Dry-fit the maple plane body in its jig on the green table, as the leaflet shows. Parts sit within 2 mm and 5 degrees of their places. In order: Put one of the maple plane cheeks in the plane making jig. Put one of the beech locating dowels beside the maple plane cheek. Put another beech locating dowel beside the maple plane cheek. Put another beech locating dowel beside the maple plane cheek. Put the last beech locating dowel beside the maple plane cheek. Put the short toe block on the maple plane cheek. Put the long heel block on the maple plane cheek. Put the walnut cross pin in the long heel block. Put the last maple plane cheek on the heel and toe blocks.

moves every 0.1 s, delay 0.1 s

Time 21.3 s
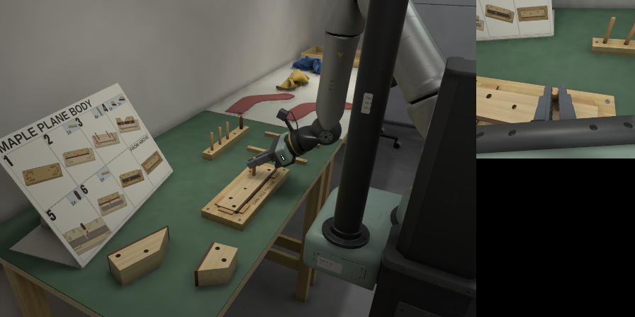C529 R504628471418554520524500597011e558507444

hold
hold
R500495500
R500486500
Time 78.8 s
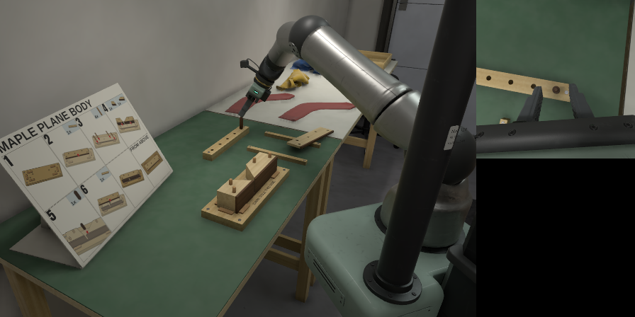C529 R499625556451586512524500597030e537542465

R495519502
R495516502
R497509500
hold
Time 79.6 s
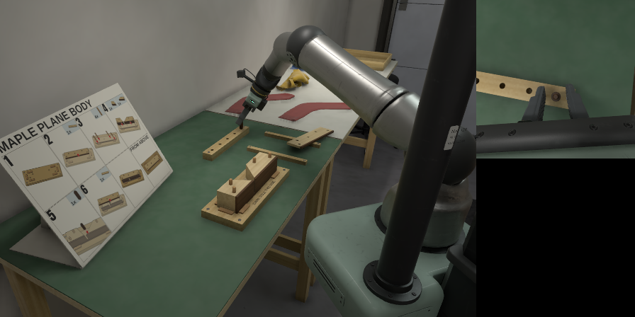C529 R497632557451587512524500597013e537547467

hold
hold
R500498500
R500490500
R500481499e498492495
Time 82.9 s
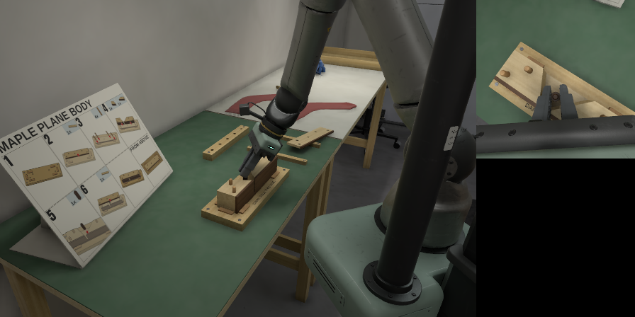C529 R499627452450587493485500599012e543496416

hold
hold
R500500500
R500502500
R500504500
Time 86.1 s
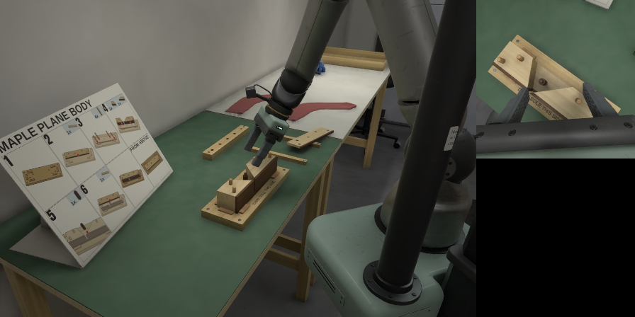C529 R508617464456589489475500597084e548494418

R528504541501491494500
R529504542502491495500
R528504542502491495500
R528504542502491495500
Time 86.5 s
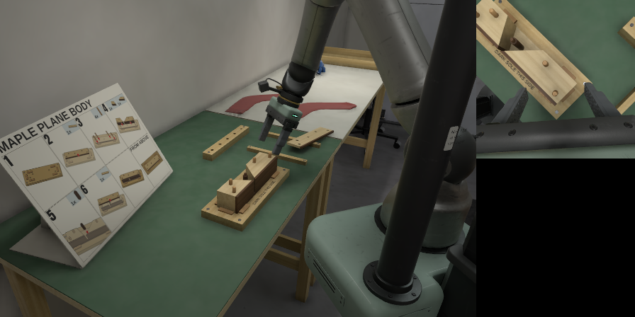C529 R521618483466593485461501592084e544501429

R528504543503491495500
R528504542503491495500
R528504542503491495500e496520527
R529504542503490495500e498521527
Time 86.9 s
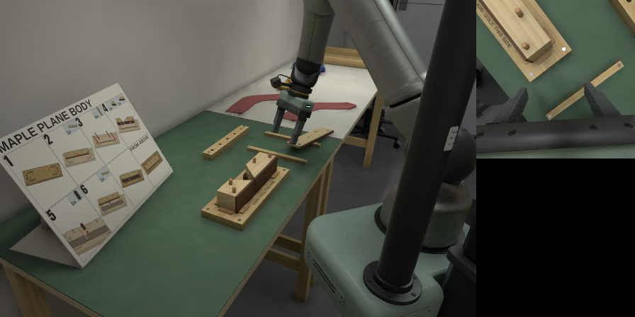C529 R533620501475596484449501586084e543509441

R528504543504490495500e502521527
R528504543504491496500e504521527
R528504542504491496500
R528504542504491496500
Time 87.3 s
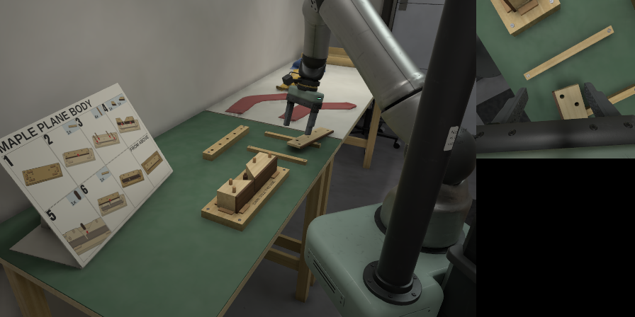C529 R546622520484598486436501577084e545519454

R528504542504491496500
R527505541504492496500
R524508537504493496500
R520512532504493497500
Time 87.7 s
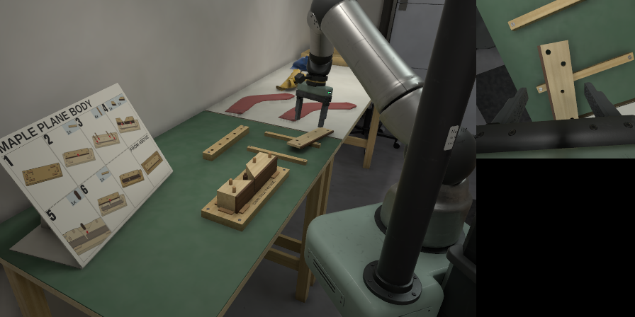C529 R559624539492599489427502568084e550529465

R513518521502495498500
R507522511501498499500
R503522505
R501518502
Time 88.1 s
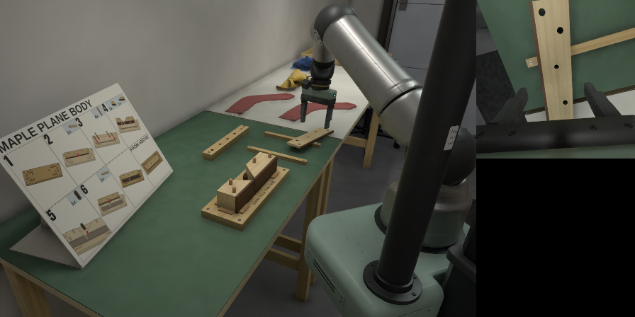C529 R564632547495600491423502563084e553537471

R500511500
hold
hold
hold
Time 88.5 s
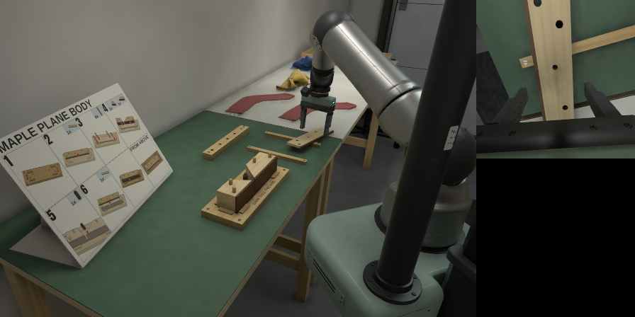C529 R564636547495600492423502563084e553538471

R500505499
R500510499
R500512499
R500511499e496506500
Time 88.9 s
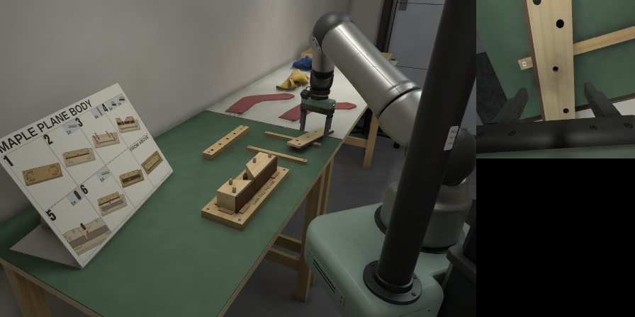C529 R564639547495600492423502563084e552540472

hold
R499502500
hold
hold
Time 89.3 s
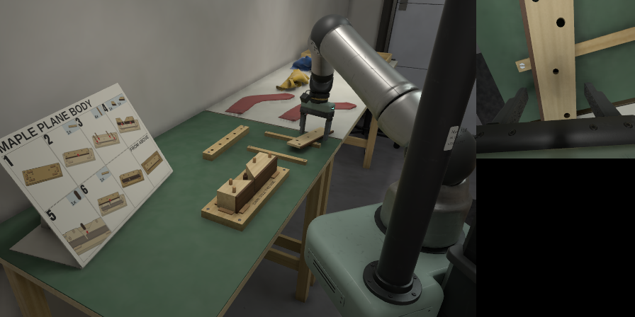C529 R564641546495600492423502564084e552541472

R500500500500500500460
R500499500500500500460
R500500500500500500460
R500500500500500500490
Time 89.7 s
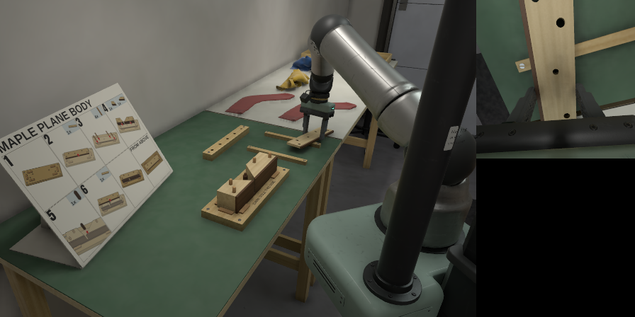C529 R564641546495600492423502564057e552541472

R500495500500500500490
R500485500501500500490
R498475496501499500500
R493468490
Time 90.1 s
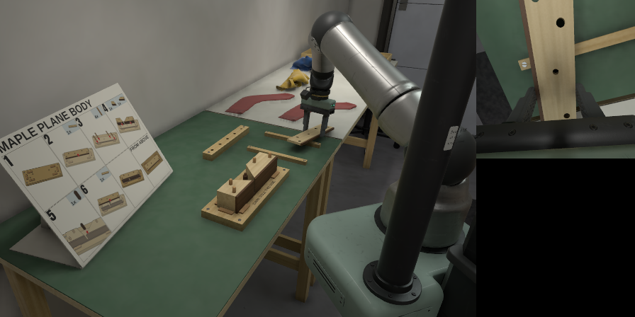C529 R564635546495600493422501563057e551537470

R487468481500499500500
R481475471500498500500
R476483464500498499500
R474489460500498499500
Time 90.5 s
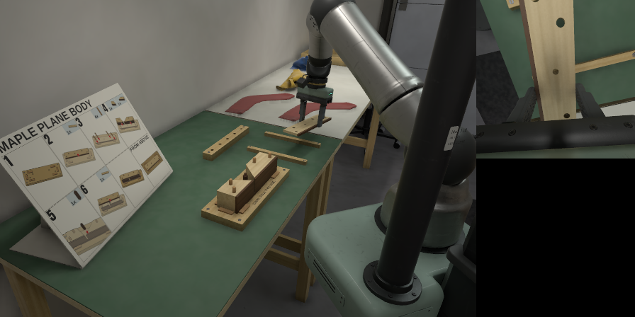C529 R556624534496600493421501561057e546523459

R474492459501497499500e482475465
R474493459501497499500
R473493459500498499500
R473493459500498499500
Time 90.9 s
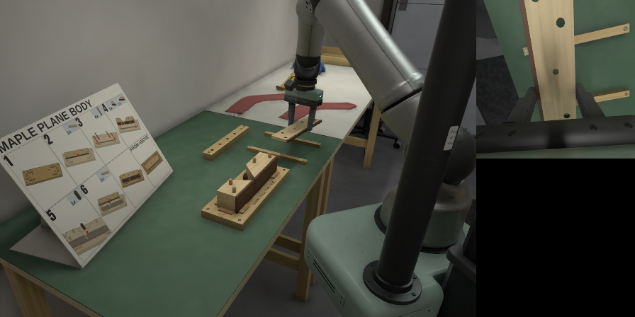C529 R544621516497600495419501558057e539513443

R473493458501497500500
R473493458501497500500
R473493459501498499500
R473493459500498499500
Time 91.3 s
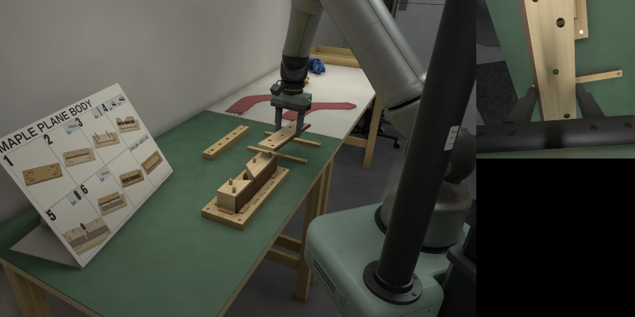C529 R531618497498600497416500555057e537504427

R473493459500497500500e498488466
R473493459501497500500e499489466
R473493459501498499500
R474494460501498499500
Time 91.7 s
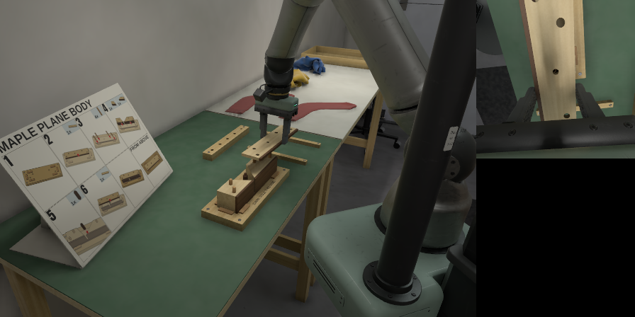C529 R519615479499600498414500552057e537498412

R474495461501497500500
R476497464
R481503470500498500500
R485510477
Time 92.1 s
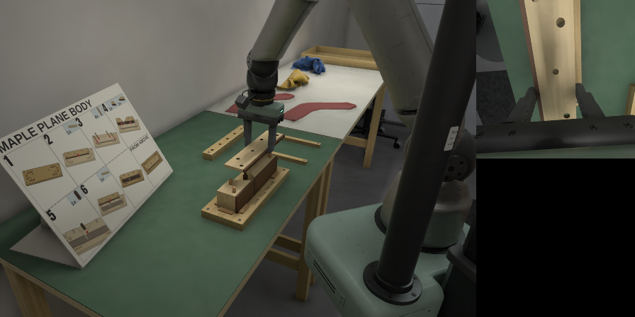C529 R509614463500600500413500549057e538496402

R490514485500499500500
R496516494
R499513499
hold
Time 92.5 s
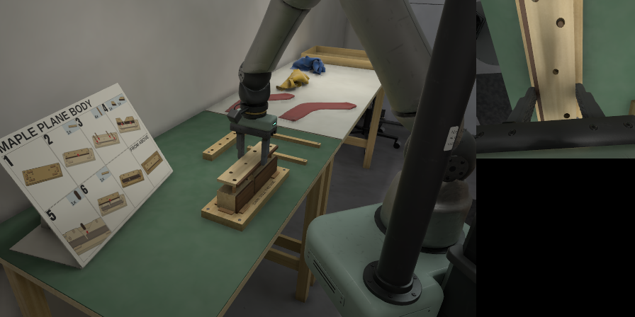C529 R506620459500600500412500548057e535498402

hold
hold
hold
R500501500
R500502500
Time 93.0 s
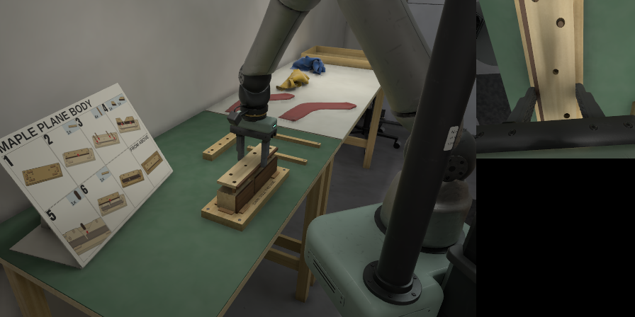C529 R506621459500600500412500548057e535498402

R500503500
R500504500
R500504501
R500504500
